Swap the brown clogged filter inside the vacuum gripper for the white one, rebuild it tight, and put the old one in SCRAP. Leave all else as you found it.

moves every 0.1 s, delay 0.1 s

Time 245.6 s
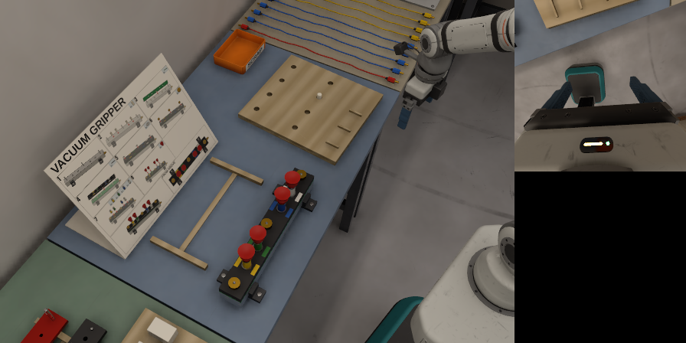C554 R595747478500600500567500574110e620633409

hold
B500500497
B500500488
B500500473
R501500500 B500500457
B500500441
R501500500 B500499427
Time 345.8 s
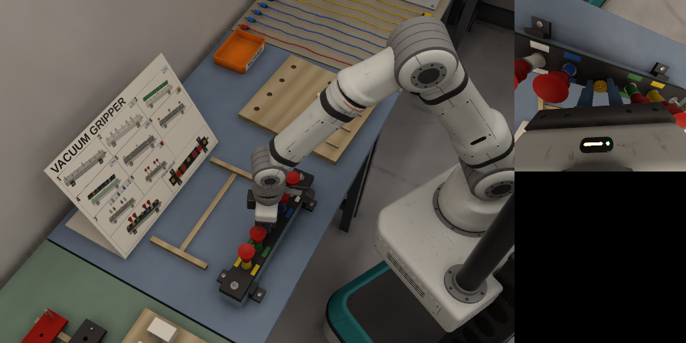C554 R502774413500600499490499400025e563645418

hold
hold
R499500500500512500500
R500500500500534500500
R500500500500551500500
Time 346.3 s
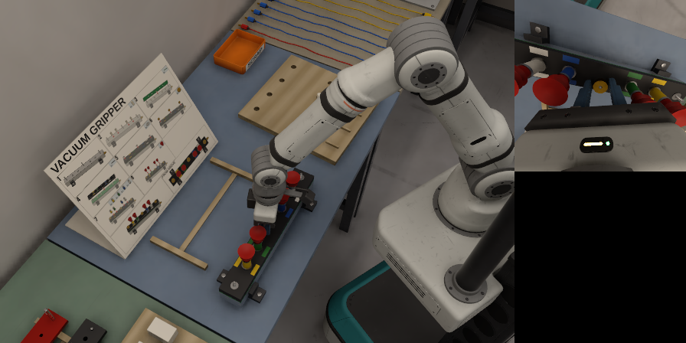C554 R502774413500600499469499405033e563645418

R500499500500557500500
R500500500500558500500
R500500500500558500500
R500500500500558500500
R500500500500558500500
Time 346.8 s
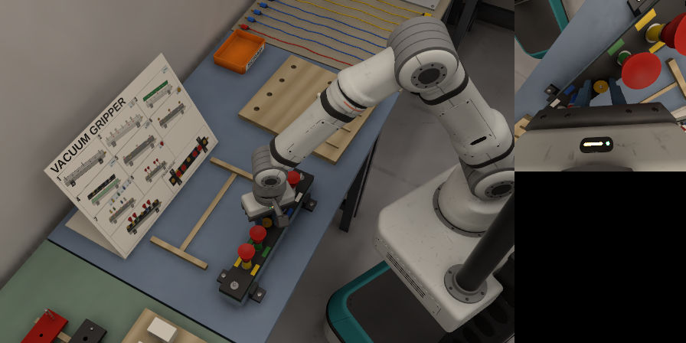C554 R502774413500600500402500480033e563645418

R500500500500557500500
R500500500500557499500
R500500500500558500500
R500500500500558500500
R500499500500557500500
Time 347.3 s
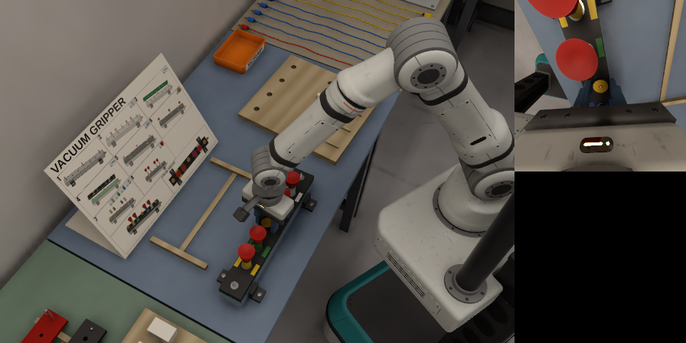C554 R502774413500600500433500575033e563645418

R500499500500557500500
R500500500500558500500
R500500500499558500500
R500500500499558500500
R500500500500557500500
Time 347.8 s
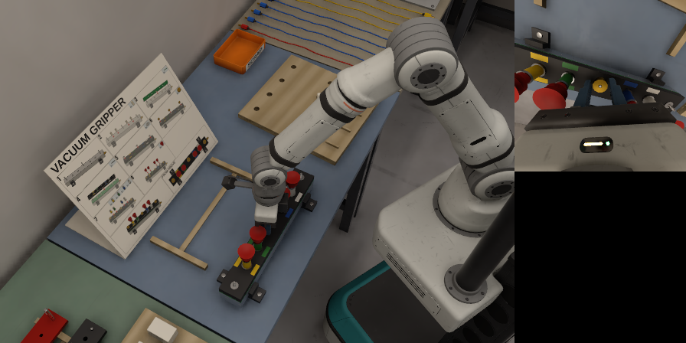C554 R502774413500600499531500595033e563645418

R500500500500557500500
R500500500500558500500
R500500500500558500500
R500499500500557500500
R500499500500557500500
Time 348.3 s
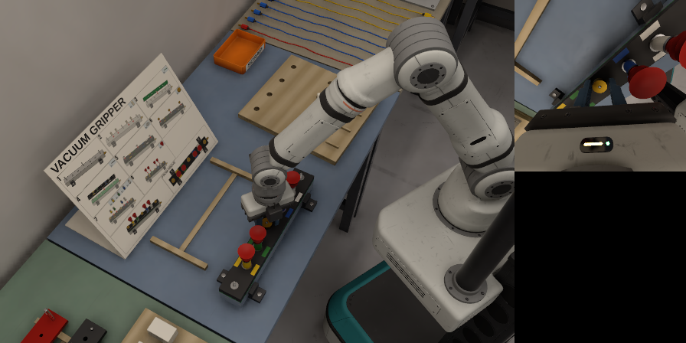C554 R502774413500600500598500521033e563645418

R500500500500558500500
R500500500500558500500
R500500500500557500500
R500500500500545500500
R500500500500523500500
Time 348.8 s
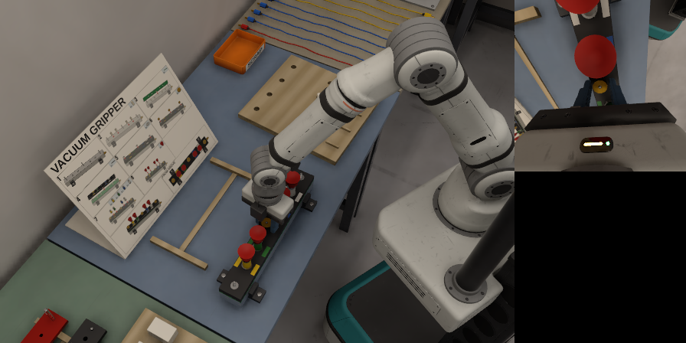C554 R502774413500600500571499430033e563645418

hold
hold
R501500500500500500489
hold
hold
hold
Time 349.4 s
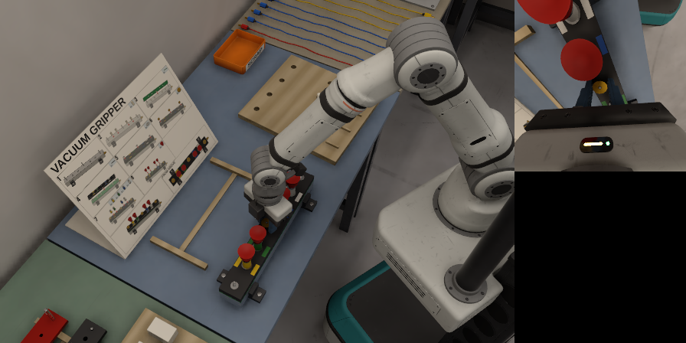C554 R502774413500600500567499426025e563645418

R500499499500487500500
R500499499500465500500
R500499499500448500500
R501499499500443500500
R501499499500442500500
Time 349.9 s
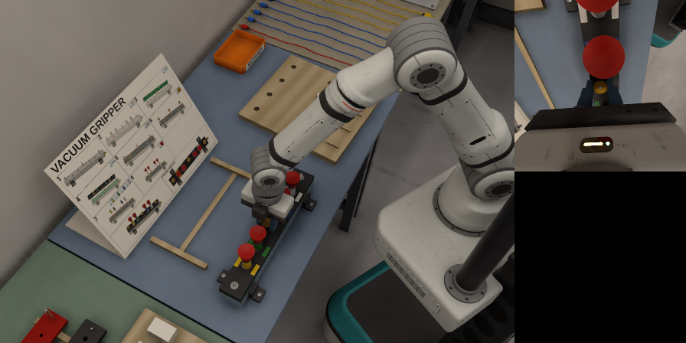C554 R502774413500600500595500470025e563645418

R501499499500441500500
R501499499500441500500
R501499499500442500500
R502499499500442500500
R502499499500442500500
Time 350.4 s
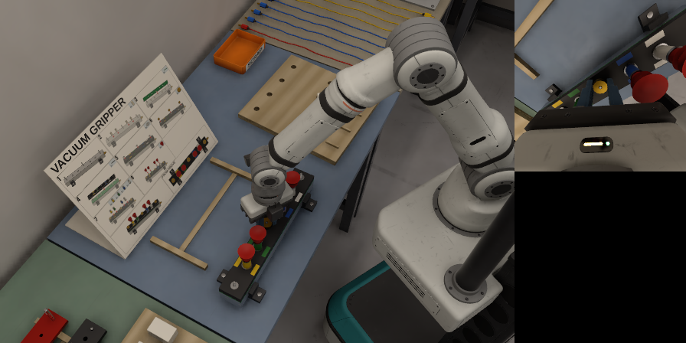C554 R502774413500600500574500567025e563645418

R502499499500441500500
R502499499500441499500
R502499500500442499500
R502499500500442499500
R502499500500442500500
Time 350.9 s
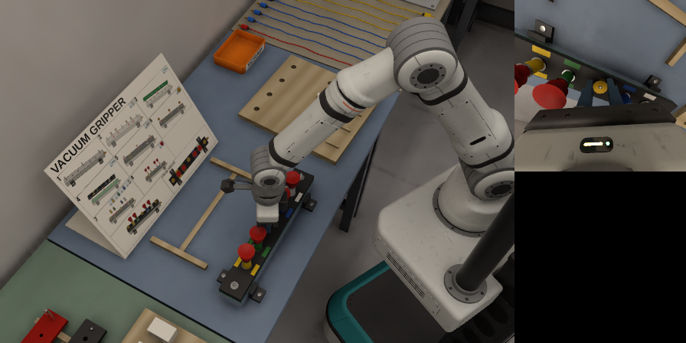C554 R502774413500600500479500598025e563645418

R502499500501441500500
R502499500501441500500
R502499501501442500500
R502499501500442500500
R502499501500442500500
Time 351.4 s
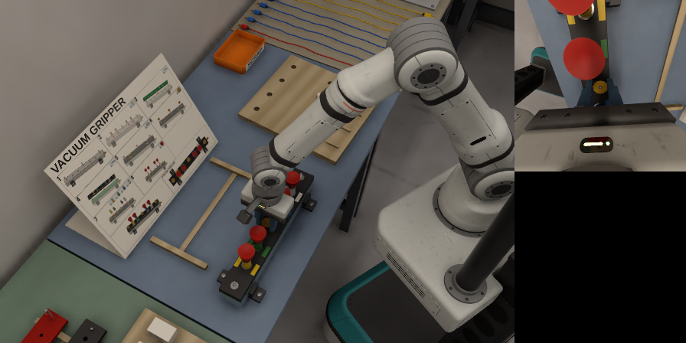C554 R502774413500600500405500531025e563645418

R502499501501442500500
R501499501501441500500
R501499501501441500500
R501499501500442500500
R501499501501442500500
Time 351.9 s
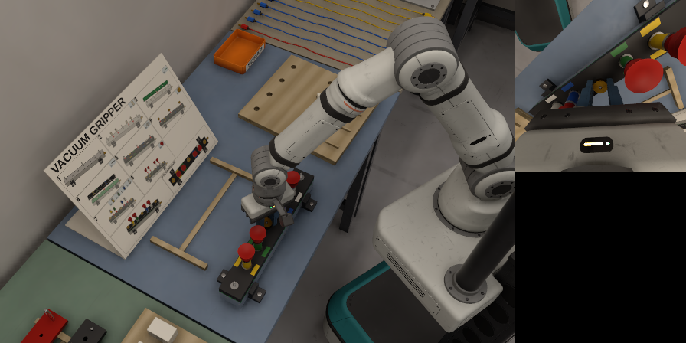C554 R502774413500600500426500433025e563645418

R501499501501442500500
R500499500500454500500
R500499500500477500500
hold
hold
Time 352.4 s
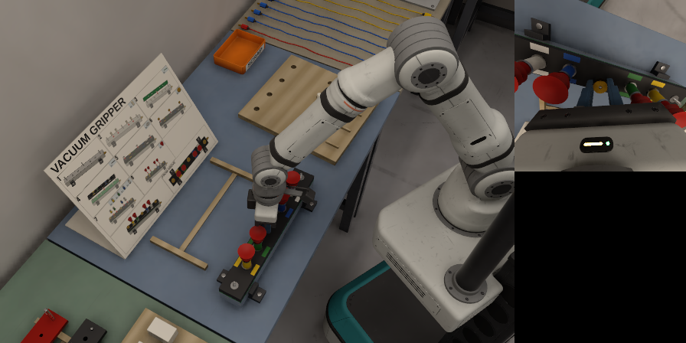C554 R502774413500600500490500401025e563645418

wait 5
R500498500500500500510
R500498500500500500508
hold
hold
R500501500500512500500
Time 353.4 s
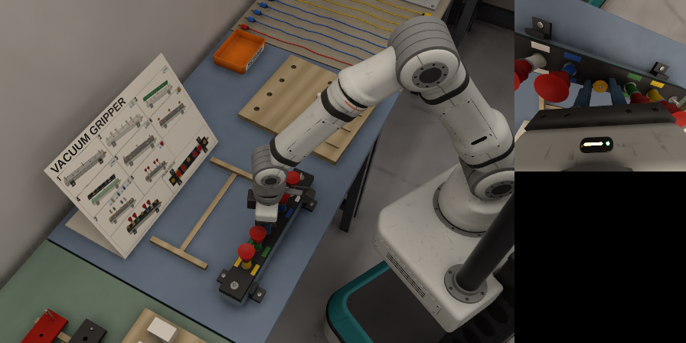C554 R502773413500600500490500401033e564645418

R500500500500535500500
R500500500500551500500
R500500500500557500500
R501500500500557500500
R500500500500557500500
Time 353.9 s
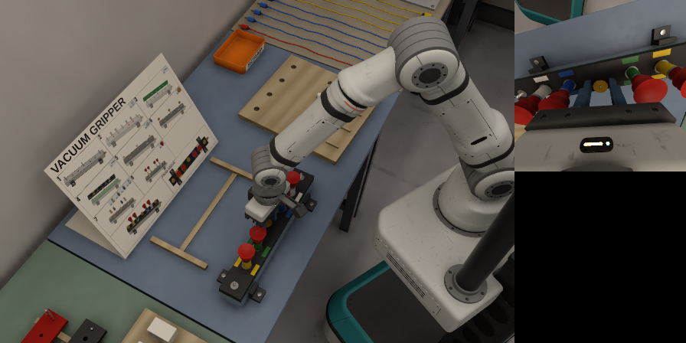C554 R502774413500600500425500433033e564645418

R500499500500558500500
R500500500500558500500
R500500500500558500500
R500500500500557500500
R500500500500557500500
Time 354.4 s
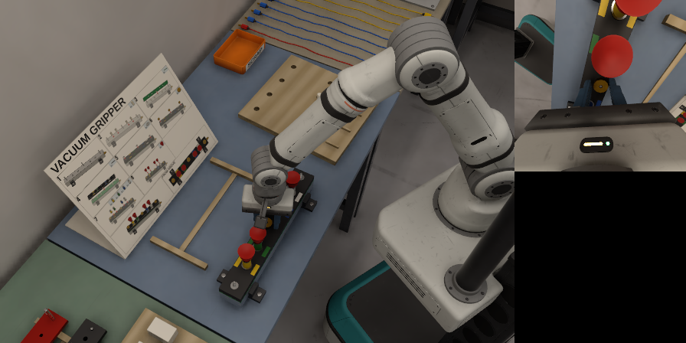C554 R502774413500600500405500531033e563645418

R500500500499558500500
R500499500499558500500
R500499500500557500500
R500500500500557500500
R500500500500558500500
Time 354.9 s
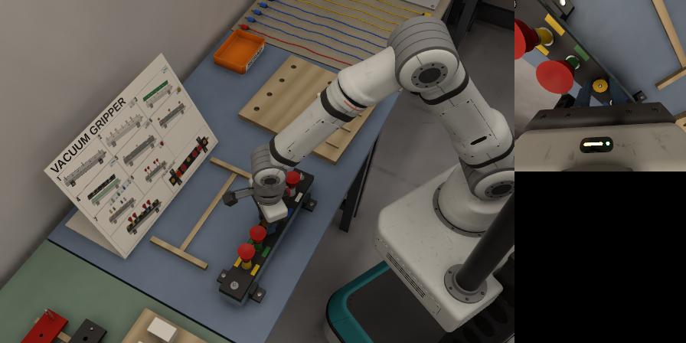C554 R502773413500600500479500598033e563645418

R500500500500558500500
R500500500500558500500
R501500500500557500500
R500500500500557500500
R500499500500558500500
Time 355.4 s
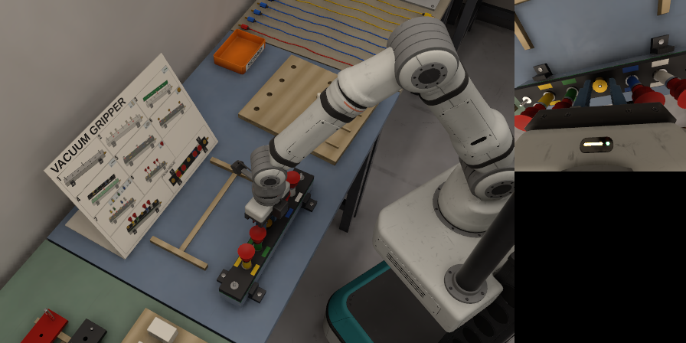C554 R503774413500600500574500567033e563645418

R500500499500558500500
R500500500500557501500
R500500500500557501500
R500499500500558500500
R500499500500558500500
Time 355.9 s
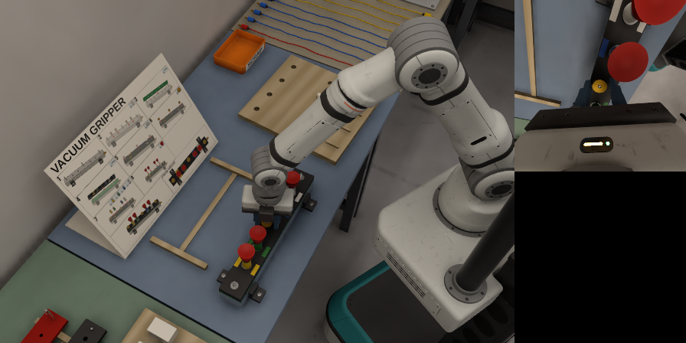C554 R502773413500600500595500469033e563645418

R500500500500545500500
R501500500500523500500
R500500500
hold
R500500500500499500489
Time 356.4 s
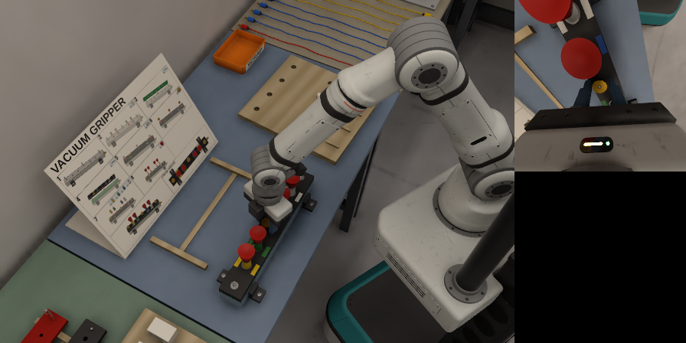C554 R502773413500600500567500426033e563645418

hold
hold
hold
R501500499500488500500
R501500499500465500500
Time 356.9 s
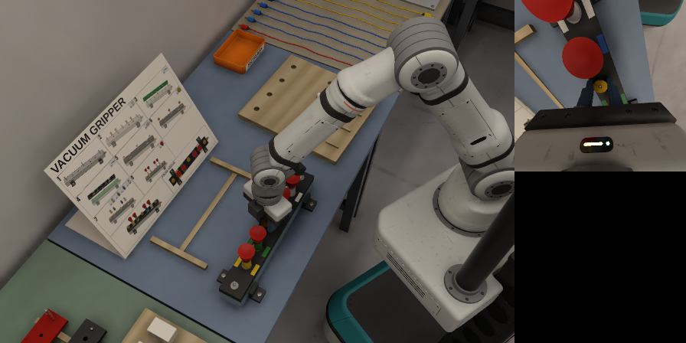C554 R502773413500600500568500427025e563645418

R501500499500448500500
R501500499500443500500
R501500499500442500500
R501500499500442500500
R501500499500442500500
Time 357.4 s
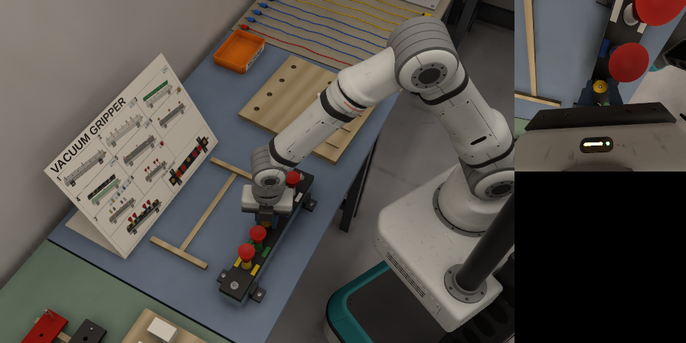C554 R502773413500600500599500511025e563645418

R501500499500441499500
R501500499500441499500
R501500499500442500500
R501500499500442500500
R501500500500441499500
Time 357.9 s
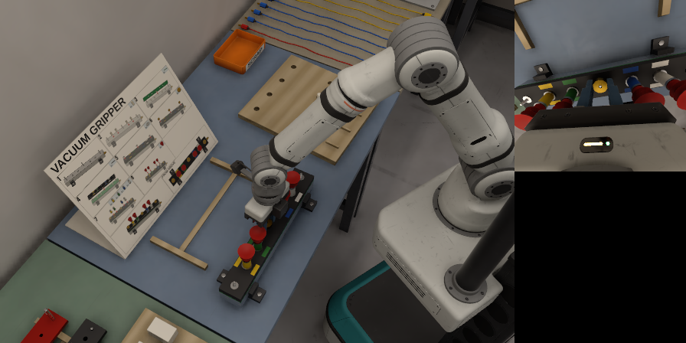C554 R502773413499600500541500591025e564645418

R501500500500441499500
R501500500500442500500
R501500500500443500500
R501500500501442500500
R501500500501442500500
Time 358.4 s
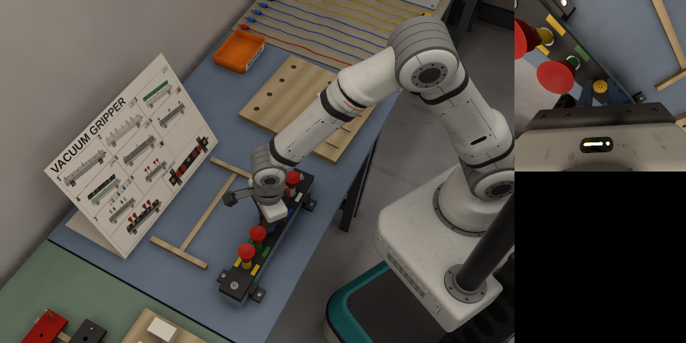C554 R502773413500600500441500580025e563645418

R501500500500442500500
R501500500500443500500
R501499500501443500500
R501499500501442500500
R501500500500442500500
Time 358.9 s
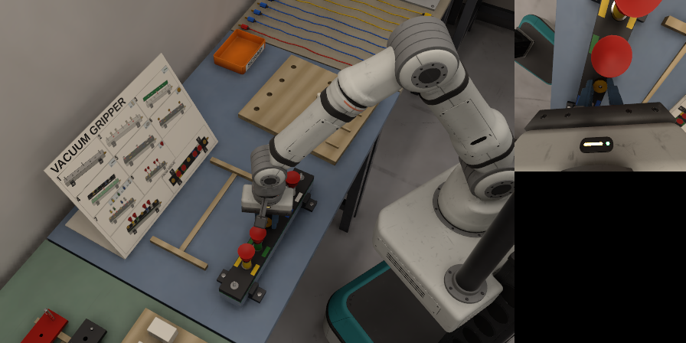C554 R502773413500600500401500489025e564645418

R501500500500442500500
R501500500500442500500
R501500500500443500500
R501499500500443500500
R501500500501455500500
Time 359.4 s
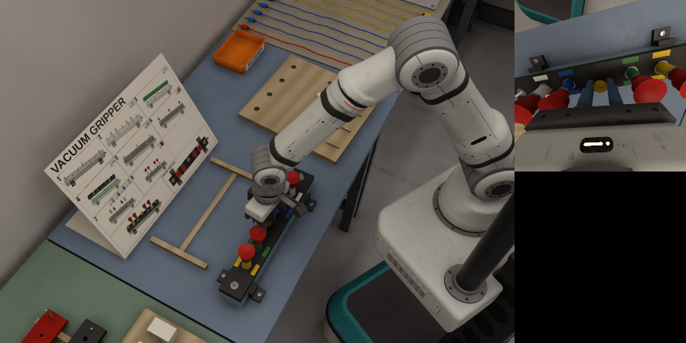C554 R502773413500600500460500408025e564645418

R501500500501477500500
hold
hold
R501500500500500499510
R501500500500500499508
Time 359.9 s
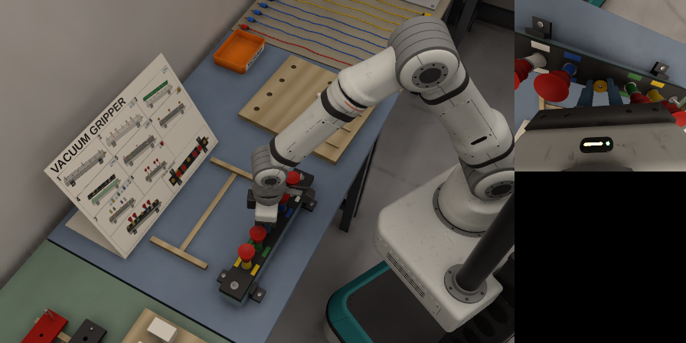C554 R502773413500600500490500400025e564645418

hold
hold
R500499500500504500500
R500499500500523500500
R500500500500543500500
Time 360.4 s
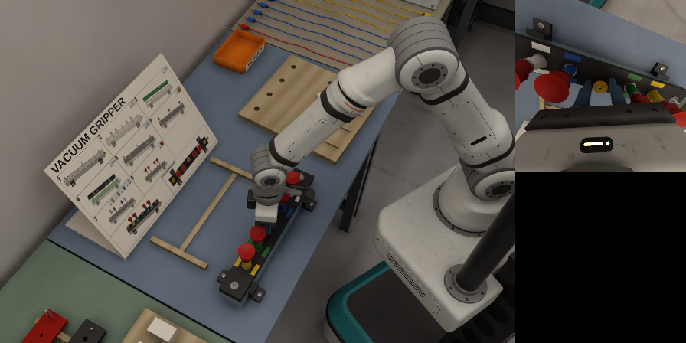C554 R503773413500600500485500401033e564645418

R500500500500553500500
R500500500500555500500
R500499500500556500500
R500500500500556500500
R500500500500556500500
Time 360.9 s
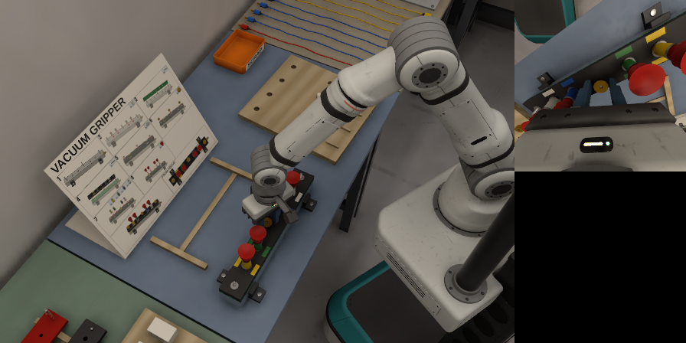C554 R503773413500600500410500457033e564645418

R500500500500556500500
R500500500500556500500
R500500500500556500500
R500500500500556500500
R500499500500555500500
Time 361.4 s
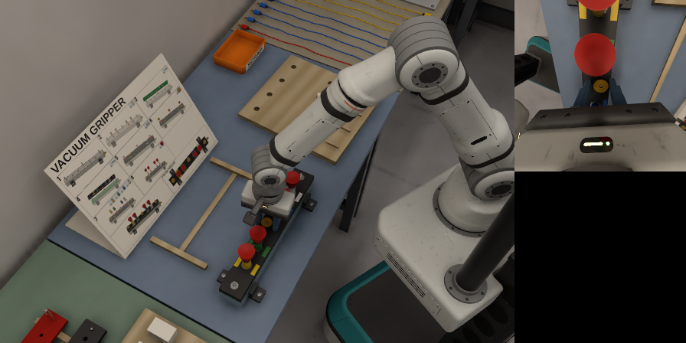C554 R503773413500600500416500554033e564645418

R500500500500555500500
R500500500500556500500
R500500500500556500500
R500500499500556500500
R500500499500556500500
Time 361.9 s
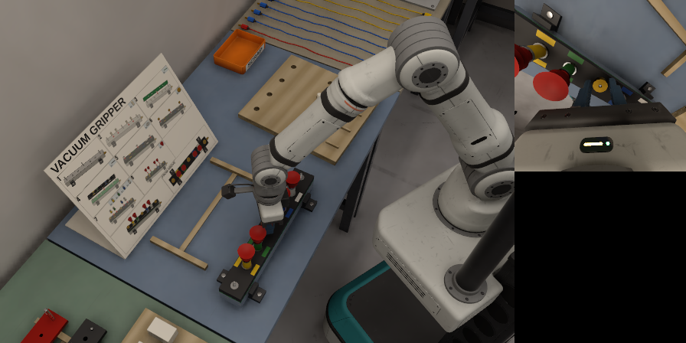C554 R502773413500600500501500600033e564645418

R500500500500556500500
R500499501500556500500
R500499500500555500500
R500500500500555500500
R500500500500556500500
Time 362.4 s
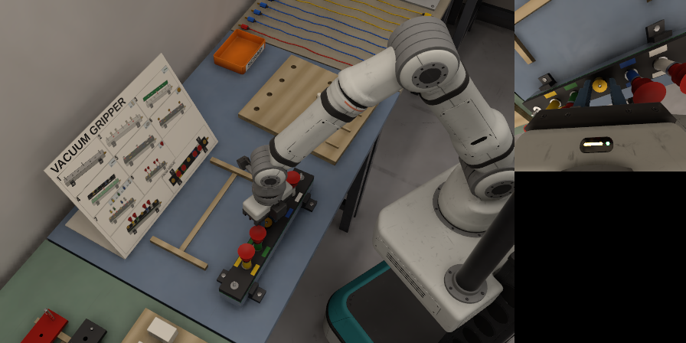C554 R502773413500600500585500552033e563645418

R500500500500556500500
R500500500500552501500
R500500500500533501500
R500500500500513500500
hold
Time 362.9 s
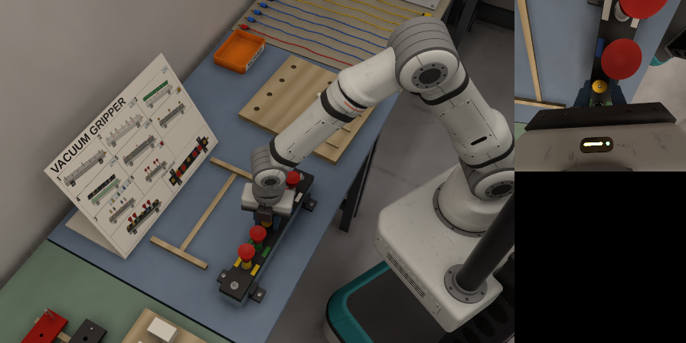C554 R502773413500600500597500475033e563645418

R500500500500500500467
hold
hold
hold
R501500500500496500500
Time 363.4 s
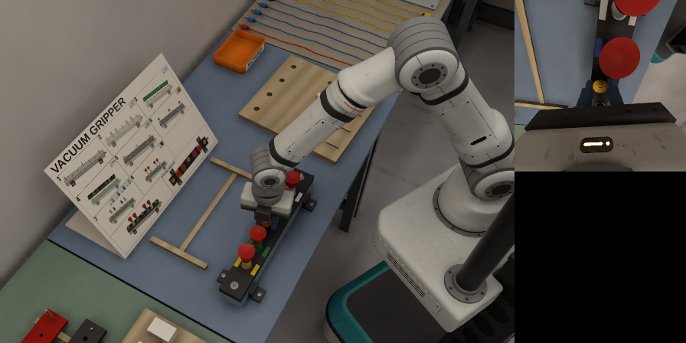C554 R502773413500600500597500474025e563645418

R501500500500478500500
R501500500500459500500
R501500499500449499500
R501500499500447499500
R501500499500447500500
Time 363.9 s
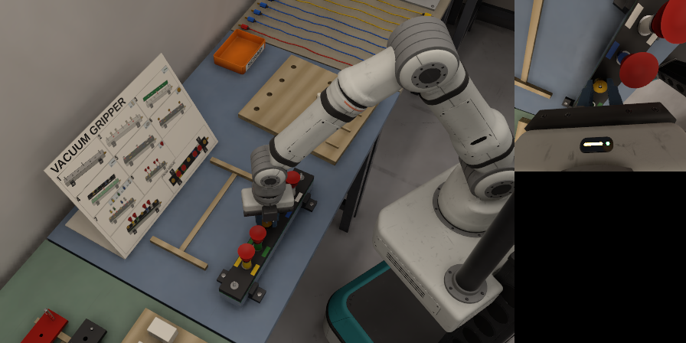C554 R502773413500600500595500531024e563645418

R501500499500447500500
R501499500500446499500
R501499500500446499500
R501499500500447500500
R501500500500447500500
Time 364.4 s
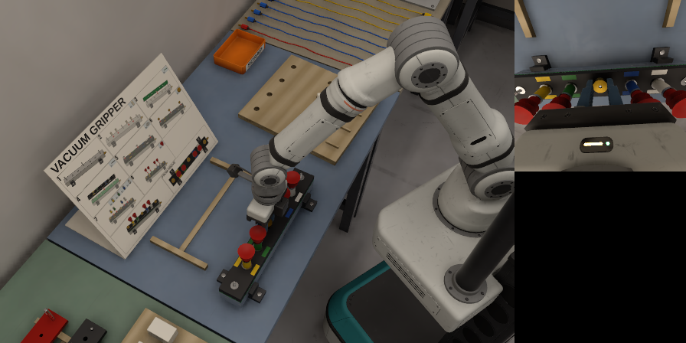C554 R502773413500600500519500598024e564645418

R501500500501447500500
R501499500501447500500
R501499500500447499500
R501499500500447499500
R501499500501447500500
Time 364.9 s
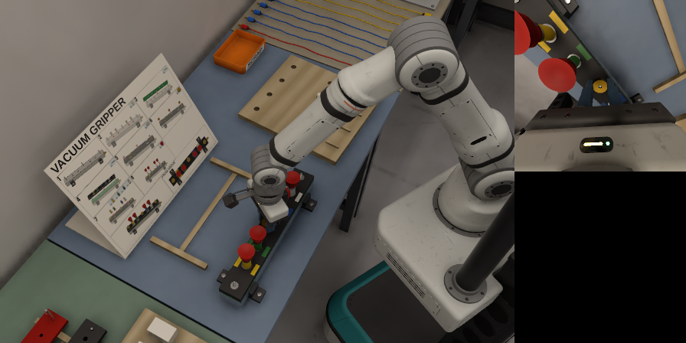C554 R502773413500600499438501578024e563645418

R501499500501448500500
R501499500500451500500
R501499500500455500500
R501498500500457500500
R501498500500457500500
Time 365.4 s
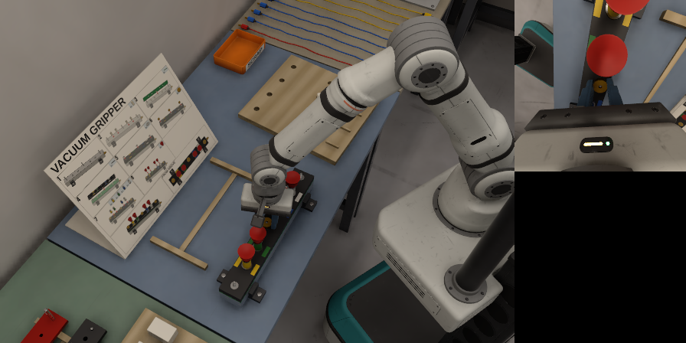C554 R502773413500600500400500501024e564645418

R501498500500457500500
R501499500500457500500
R501499500500457500500
R500499500500460500500
R500499500500474500500
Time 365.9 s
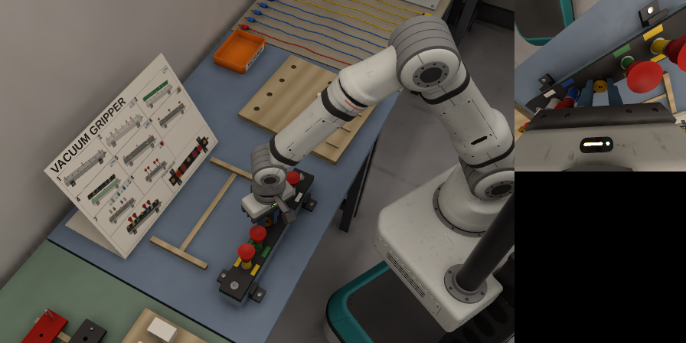C554 R502773413500600500428500430024e564645418

hold
hold
hold
R500494500
R500487500
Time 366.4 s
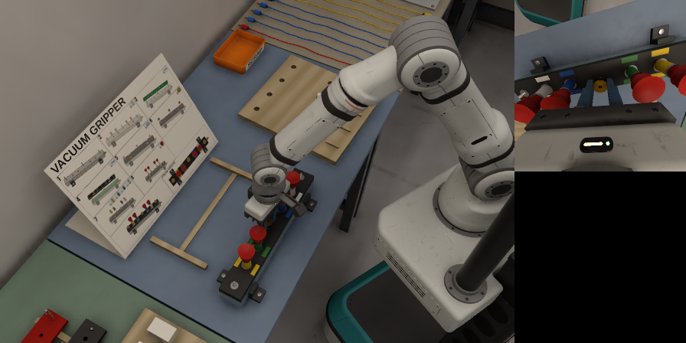C554 R502772413500600500440500420024e565644418

R501479500500505500500
R500473500500511500500
R501464503500522500500
R503457508500532500500
R510463523500540500500
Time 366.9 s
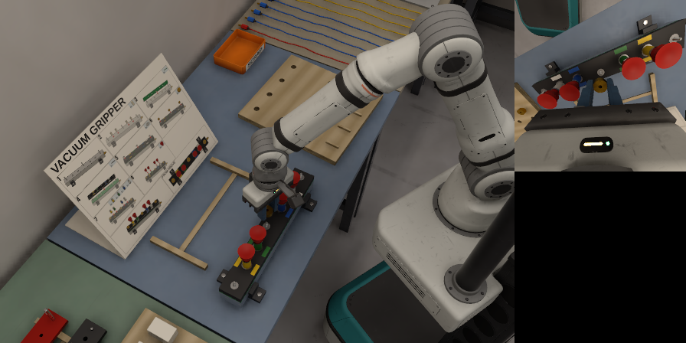C554 R503756414500600500419500441024e575638419

R516476537500543499500
R520491546500540499500
R522499549501537500500
R522503550501536500500
R522504551501535500500
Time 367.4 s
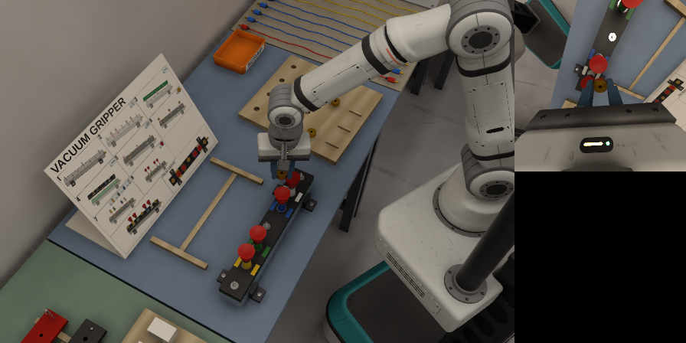C554 R513750437500600500400500509024e585633427

R522507551500535499500
R522509549500535499500
R521512549501535500500
R521515549501535500500
R521516548501535500500
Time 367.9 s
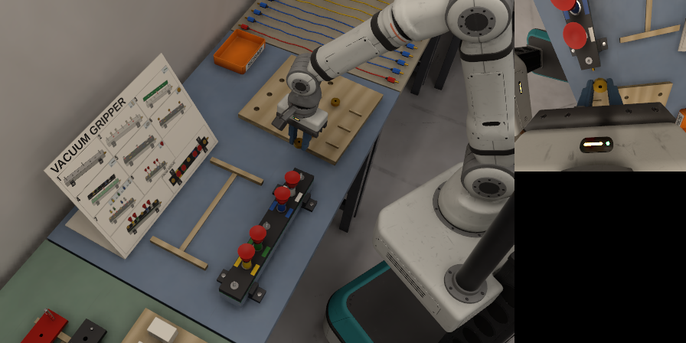C554 R524755463500600499426500567024e587634437

R521516548501536500500
R521517548501535500500
R521517548500535499500
R521517548500535499500
R521517548501536500500
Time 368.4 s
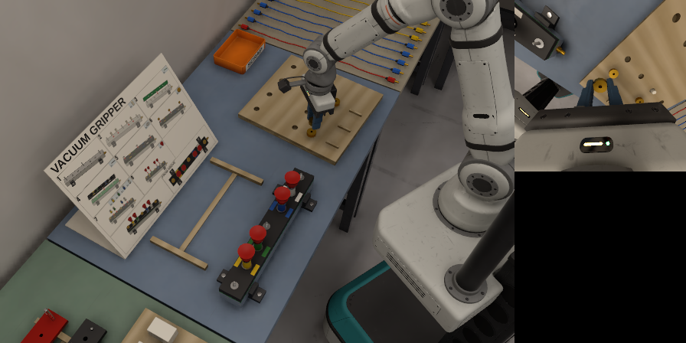C554 R535764488500600499482501598024e585638450

R520520547501537500500
R518525543501537500500
R513532532501536500500
R508535519501532500500
R504530508500522500500
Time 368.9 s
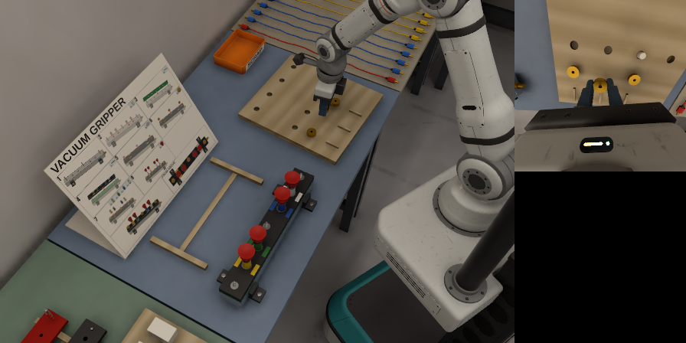C554 R543778507500600500545500589024e582646466

R501521503500512500500
R500513500500505500500
R500509499
R500505499
hold
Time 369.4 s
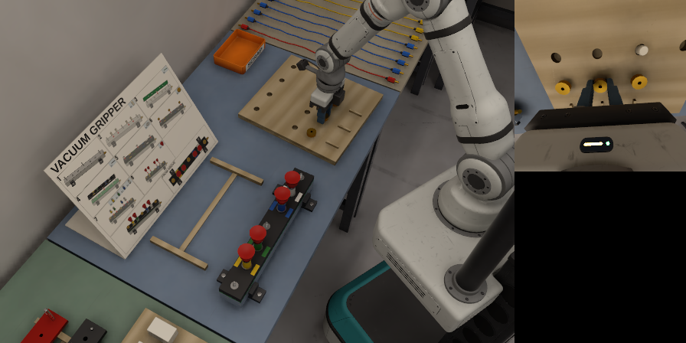C554 R544785508500600500555500583024e579650470

R500500500
hold
hold
hold
R500501500
hold
hold
R500500500
hold
hold
hold
R500500500500500500510
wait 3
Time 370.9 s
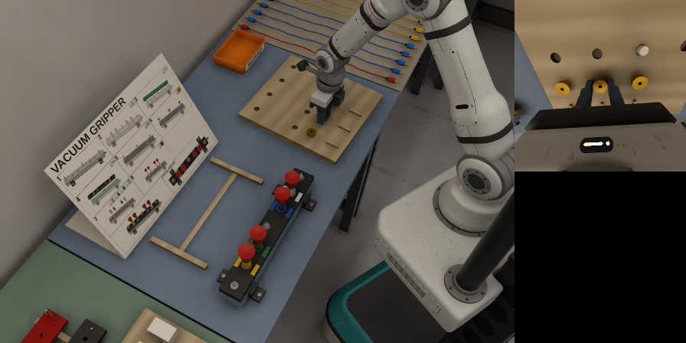C554 R544785508500600500555500583034e579650470

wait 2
R500494500
R500485499500499500500
R499472495500492500500
R496462488500485500538
R489462475500480500500
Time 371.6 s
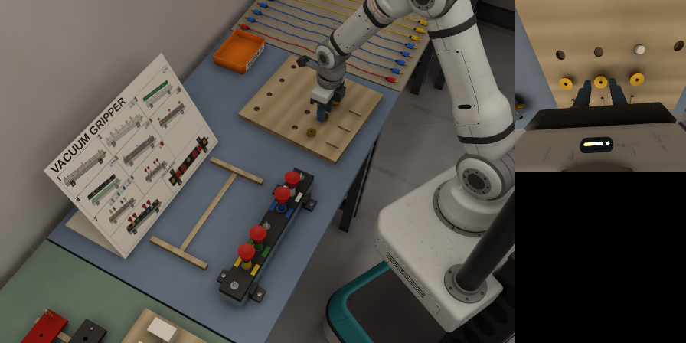C554 R543777506500600500549500587034e583644463

R484469462500478500500
R481477453500478500500
R480482450500479500500
R480484449500479500500
R479484449499479500500
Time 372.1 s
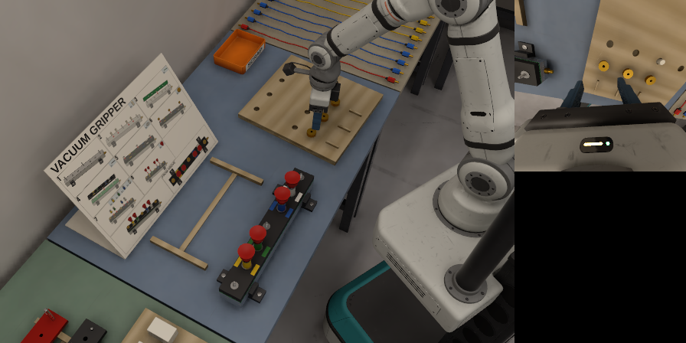C554 R534763485500600501512499599072e586636446

R479484449499479500500
R479484449499479500500
R479484449500479500500
R479485449500480500500
R478488449499480500500
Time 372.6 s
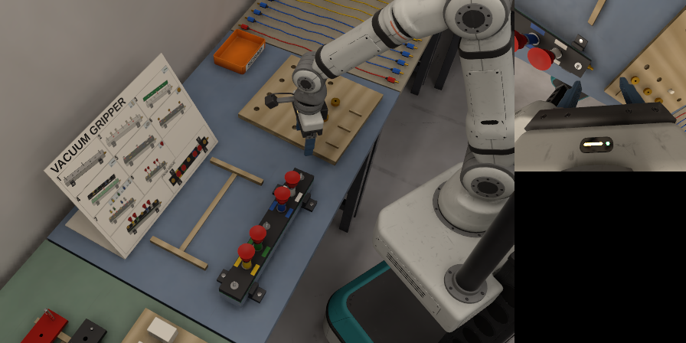C554 R524755458500600501474499597072e588633433

R478491448499479500500
R478494447499479500500
R478496447499479500500
R477499447499479500500
R478503448499479500500
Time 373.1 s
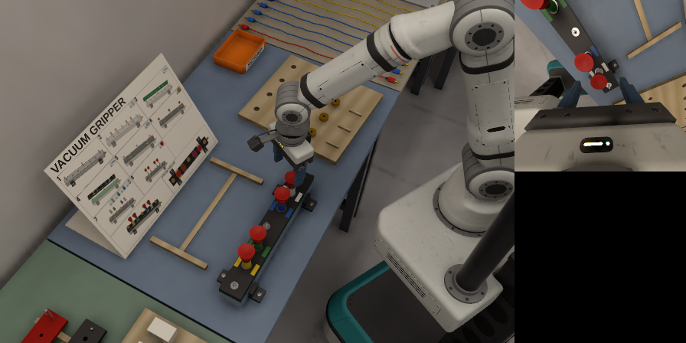C554 R512751430500600500440500580072e583634424

R482517455499477500500
R486532466500475501500
R492541482500479500500
R497542494499486500500
R500538500499493500500
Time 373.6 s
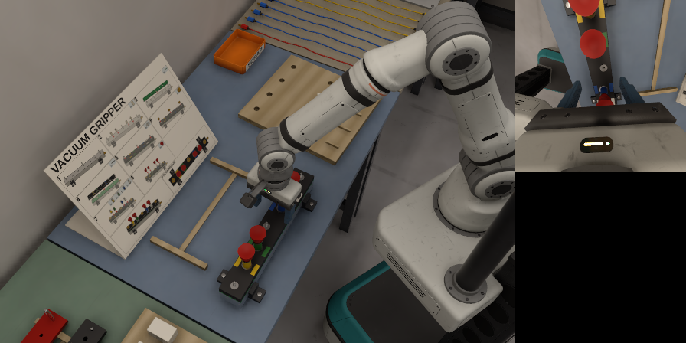C554 R505764413501600501414500551072e569641418

R500533500
R499526499
R500519500500500501500
R500510501
hold
